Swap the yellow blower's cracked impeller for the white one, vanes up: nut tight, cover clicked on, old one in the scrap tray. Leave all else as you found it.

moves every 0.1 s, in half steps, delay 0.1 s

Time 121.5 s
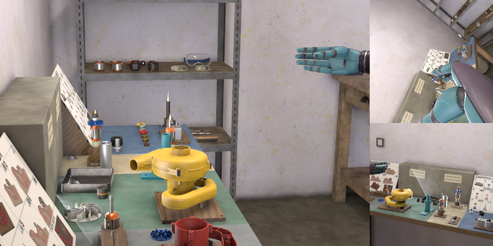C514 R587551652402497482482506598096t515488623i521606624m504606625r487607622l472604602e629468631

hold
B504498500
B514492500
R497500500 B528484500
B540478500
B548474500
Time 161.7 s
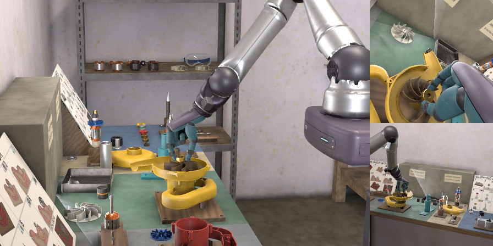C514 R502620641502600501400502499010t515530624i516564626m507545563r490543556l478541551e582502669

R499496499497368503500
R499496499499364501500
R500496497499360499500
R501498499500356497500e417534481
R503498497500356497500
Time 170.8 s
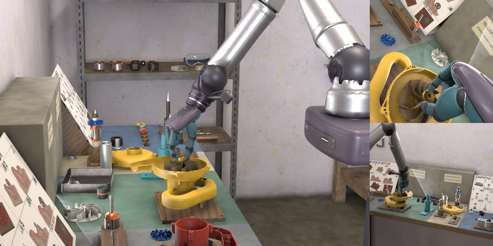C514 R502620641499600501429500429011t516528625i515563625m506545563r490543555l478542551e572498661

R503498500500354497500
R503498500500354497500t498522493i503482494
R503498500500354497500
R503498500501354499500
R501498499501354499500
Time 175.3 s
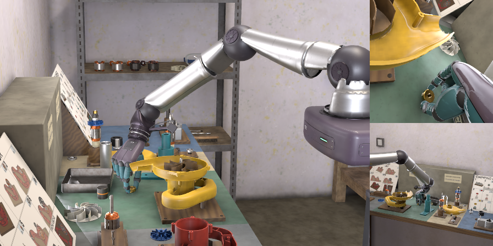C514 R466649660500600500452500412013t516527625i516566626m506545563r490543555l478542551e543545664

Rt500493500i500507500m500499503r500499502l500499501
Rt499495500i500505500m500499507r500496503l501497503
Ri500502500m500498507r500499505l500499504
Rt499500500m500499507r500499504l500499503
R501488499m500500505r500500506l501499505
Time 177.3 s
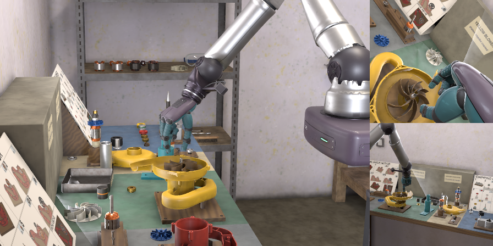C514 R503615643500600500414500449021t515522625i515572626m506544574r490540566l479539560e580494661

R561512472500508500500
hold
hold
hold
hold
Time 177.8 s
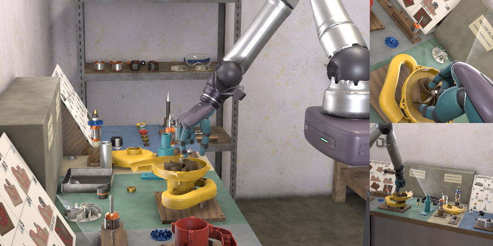C514 R510617639500600500412500452021t515522625i515572626m506544574r490540566l479539560e585494663

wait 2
R503500503500486500500t500504499i500496499
R501500507500470500500t501511498i501489498m500500498r500500498l500500498
R501502513500448500500t500505499i500495499m500499500r500499500l500500499
R499502517500434500500t501510498i501491498m500500498r500500498l500500498
R501504518500428500500t499495501i499504501m500500501r500500501l500500501
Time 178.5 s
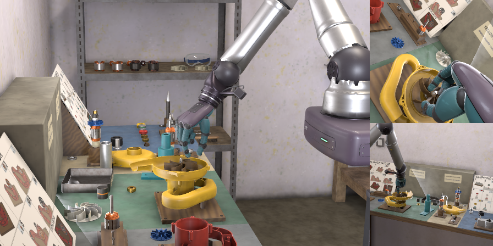C514 R510617640500600500423500437009t516529623i516565624m506543573r490540565l479539558e583496664

R502504517501430499500i499505501
R502506514500444497500
R501510513500460497500
R501516510499476499500
R501522504
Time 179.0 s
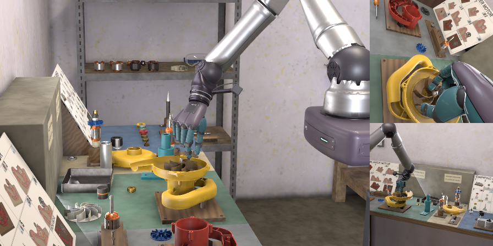C514 R510618644500600500454500411016t515525624i515568625m506544574r490540566l478539559e577501666

R501526501
R501528499
R501530499e487516506
R501528499
R501520499
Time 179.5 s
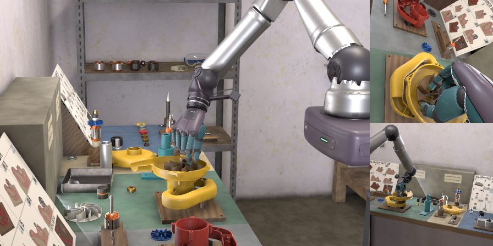C514 R510624644501600500458500409016t515525624i515569625m506544574r490540566l478539559e574505668

R501508499501500501500
hold
hold
hold
Rt501512500i501489500
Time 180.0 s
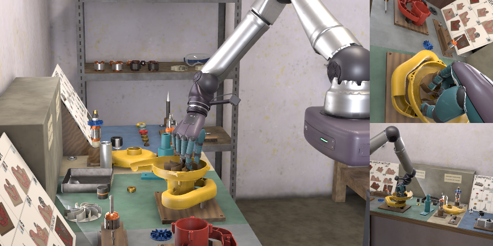C514 R510626644500600500458500409016t515525624i515569625m506544574r490540566l478539559e574506668

hold
Rt500503500i500497500
Rt500506498i500495498m500500499r500500499l501500499
Rt501513495i502488495m500500497r500500497l501500497
Rt502517494i503484494
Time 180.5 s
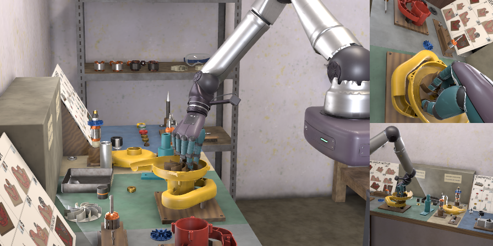C514 R510626644500600500458500409007t515531624i515563625m507544574r490540565l479539559e574506668

R501492499m500500497r500500497l501500497
R501480499t501516495i502484495m500500497r500500497l501500498
R501468499m500500497l500500498
R503460497m500500497r500500497l500500498
R503456497
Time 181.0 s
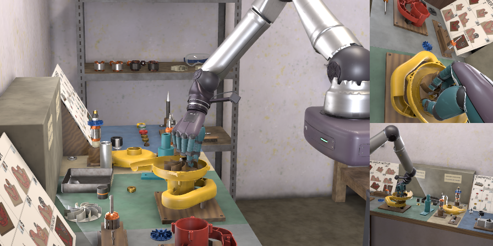C514 R510623644500600500457500410005t515532624i516562625m507544569r490540561l479539555e575503667

R501456499t502516495m500500497r500501497l500501498
R499454501
R494450503500502500500i502484494m500500497
R474448507500508500500r499501499l500501499
R445452517500516500500
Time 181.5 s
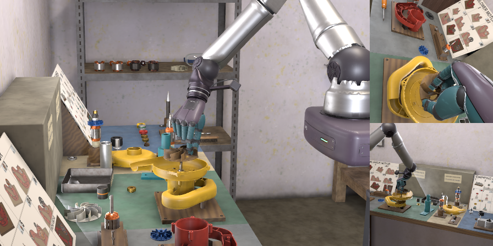C514 R509614645500600500457500410005t515532624i515562625m507544564r490541557l479540552e578497663

R414466527500528500500m500501498l500501499
R388486537500540500500r500501499l500501499
R373506542500550500500
R368524542500556500500
R368534542501556501500
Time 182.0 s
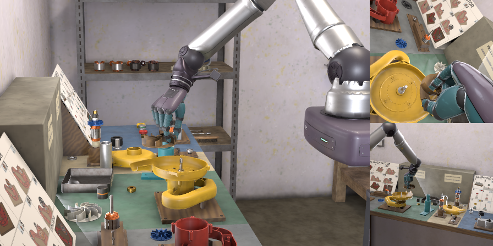C514 R490609651501600500437500423006t515532624i515562625m507545562r490542556l478542551e568501661

R371544542501556501500
R372550544501556501500
R373554542501558501500
R375558541501558501500
R379564540503556503500
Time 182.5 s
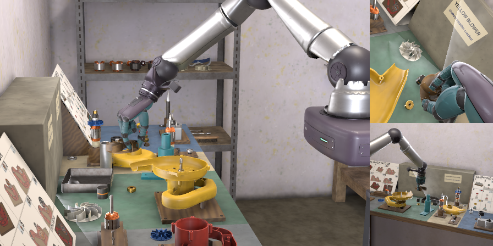C514 R463619660501600499412501453006t515532624i515562625m507545562r490542556l478542551e550514658

R385568537503552503500
R394570535503546503500
R414566527503536503500
R438560518501524501500
R464546511
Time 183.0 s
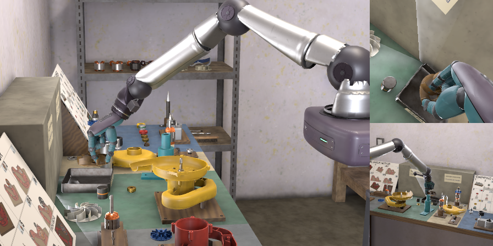C514 R441633668501600499401501484006t515532624i515562625m507545562r490542556l478542551e535532650

R484528506
hold
hold
R501500499501500501500
hold
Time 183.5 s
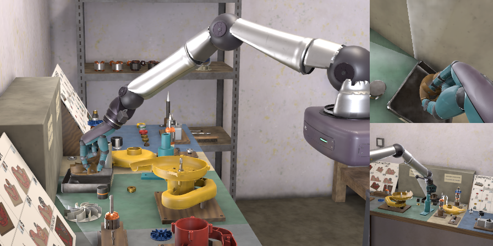C514 R438638669501600500401500487006t515532624i515562625m507545562r490542556l478542551e533536650

hold
R503514500
R503528500
R501540501
R500540500t500516495r500501500
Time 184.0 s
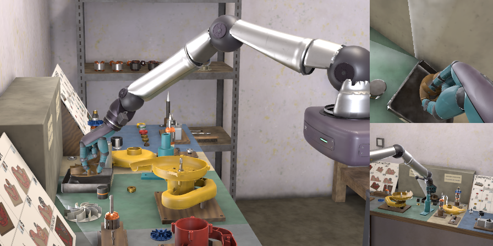C514 R438641669500600500401500487006t515532624i515562625m507545562r490542556l478542551e532539650

R500534500
R501524499
R501518499
R501514499
hold
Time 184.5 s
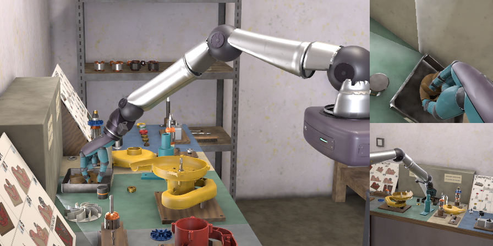C514 R437647670500600500401500488006t515532624i515562625m507545562r490543556l478542551e532545650

R501506499
R501500499
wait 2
Rt500508498i501492498
Rt500499500i500499500
Rt500498500i500502500
Rt500496500i500504500
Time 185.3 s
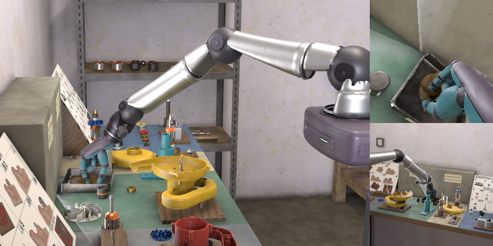C514 R437648670500600500401500488009t514530624i515563625m507545562r490543556l478542551e532545650

Ri500504500
hold
Ri500503500
hold
R501490499
R503474500
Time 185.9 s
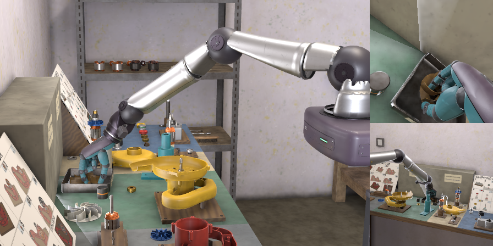C514 R437648670500600500401500487013t514527624i515567625m507545562r490543556l478542551e532545650

R503458500t500499500m500499502r500499501l500499501
R504448499m500499506r500498504
R505440493500502500500r500499503l501498505
R502434485500506500500t501499500m500500506r500499507l501499504
R502430463500516500500m500500503r500499505
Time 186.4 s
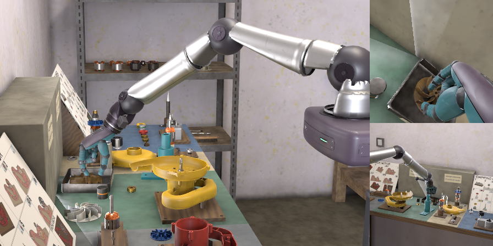C514 R437638669500600500401500489014t514526624i515567625m507544568r490541561l479540555e533537650

R503432435500528500500r500499505l501499503
R503440405500540500500m499500502
R505454387501548499500l500499502
R506470376501552499500m500500502l500500502
R506484373501552499500m500500502
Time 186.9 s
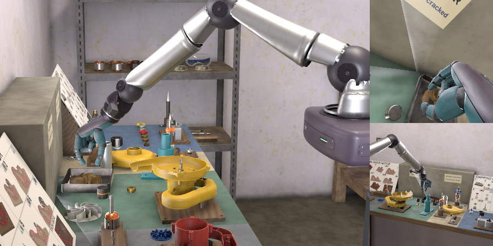C514 R437628651501600500401501515014t515526624i516568625m506543572r490540566l479539558e529518629

R505494371501554501500m500500502
R505504371501554501500m500500502
R503510376501550501500e493554255
R502516387503544500500e506576281
R500520405503534500500e514580328
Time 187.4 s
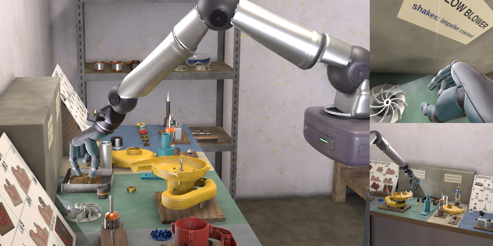C514 R438629626500600499413501549014t515526624i516568625m506543574r490540566l479539559e525521584

R500526429501522501500e513572383
R502524455e507550434
R501516477e504528469
R502508493e501514489
Re500506497
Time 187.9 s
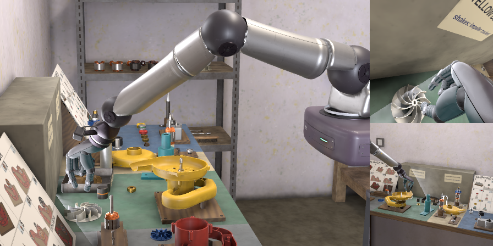C514 R438633616500600500418500557014t515526624i516568625m506543574r490540566l479539559e526530569

hold
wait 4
R501500504
hold
hold
hold
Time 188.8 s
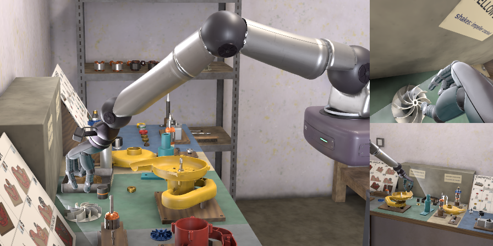C514 R438634616500600500418500557014t515526624i516568625m506543574r490540566l479539559e526531569

hold
R503504500500502500500t500487500i500513500
R504510499t500480500i500520500
R504514499500504500500t500482500
R504516499500504500500
R504516499500506500500
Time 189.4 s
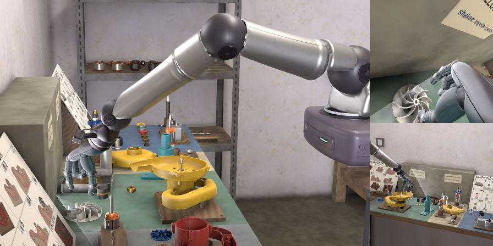C514 R438635616500600500419500558042t515507624i516586625m506543574r490540566l479539559e526533568

R504516499500506500500
R503516497500506500500
R503516497
R503516497500504500500
R504516499500504500500
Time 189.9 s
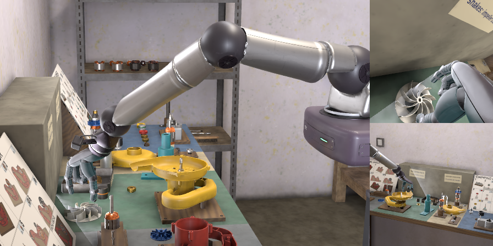C514 R438639615500600500421500561045t515505624i516587625m506543574r490540566l479539559e526537566

R504516499500504500500
R504518499
R503522500
R503524500
R503524500
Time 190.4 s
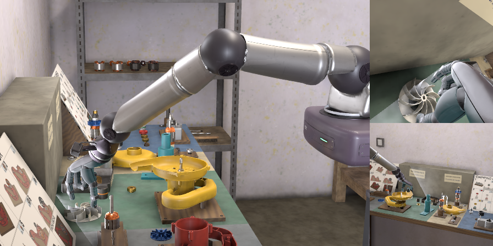C514 R439643615500600500422500563045t515505624i516587625m506543574r490540566l479539559e526541565

R503524500
R501524501
R501522501
R503516503
hold
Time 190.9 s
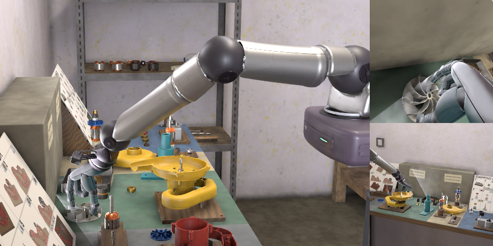C514 R439648615500600500422500563045t515505624i516587625m506543574r490540566l479539559e525544565

hold
hold
Rt500506500i500493500
Rt500512500i500487500
Rt500512500i500487500
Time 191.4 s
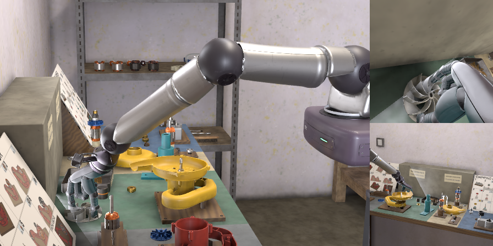C514 R439649615500600500422500563037t515510624i515582625m506543574r490540566l479539559e525545565

Rt500499500i500499500
Rt500503500i500497500m500500499
Rt501507499i501493499m500500497r500500497l500500498
R501496501t501510499i501490499l501500497
R501488501m500500497r500500497
R501478501t500512499i500488499m500500497r500500497l501501497
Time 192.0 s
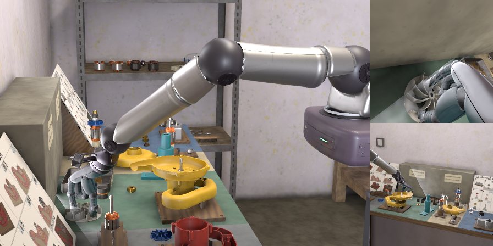C514 R439649615500600500422500563032t515513624i516578625m506543571r490540563l479539557e525544565

R501464501t500513499i500489499m500500497r500500497
R503450503t501513499i501489499m500500497r500500497l500500498
R508430503m500500497r500500497l500500498
R517412506
R536398516500500503500i501489498m500500497r500501498l500501498
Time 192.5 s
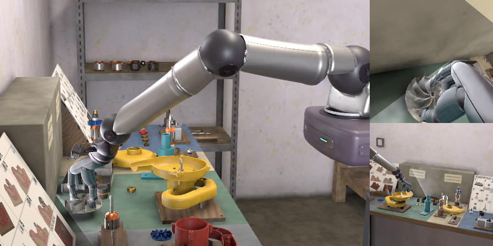C514 R439640615500600500422500563029t514516624i516575625m506544567r490540559l479539553e527535565

R557394524
R579400533
R594412538499500501500i500490498m500501498r499501499l500501499
R606424542499500501500
R612434546499500501500
